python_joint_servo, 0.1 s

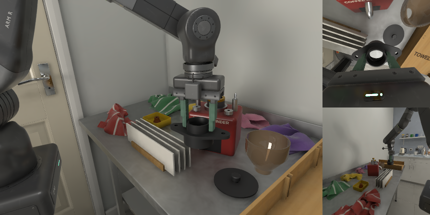R joints 11 38 84 0 59 -51, 545 -163 176, 0 0 -100, 64 -77 0, 58. Torso joints 460. Base. Camera 306 -564 396, 31 88 -35, 93 -36 -7
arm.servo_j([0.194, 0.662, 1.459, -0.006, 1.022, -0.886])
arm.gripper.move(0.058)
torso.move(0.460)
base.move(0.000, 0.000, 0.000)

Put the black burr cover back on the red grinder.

arm.servo_j([0.127, 0.663, 1.356, -0.003, 1.121, -0.821])
arm.gripper.move(0.048)
